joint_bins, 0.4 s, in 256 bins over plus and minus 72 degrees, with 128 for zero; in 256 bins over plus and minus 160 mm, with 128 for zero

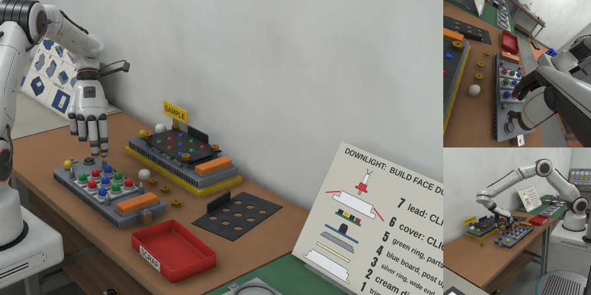R joints -35 41 79 -51 117 123, 524 247 102, 0 1 -100, -57 -82 -1, 41, tips 21 36 176, 34 97 178, 9 98 178, -14 58 93, -31 56 83. Torso joints 502. Base. Camera -460 -1275 909, 64 65 -41, 72 -69 1

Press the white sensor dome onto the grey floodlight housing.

129 125 134 119 115 112 75 128 128 128 128 128 128 128 128 128 128 128 128 129 127 129 128 128 128 128
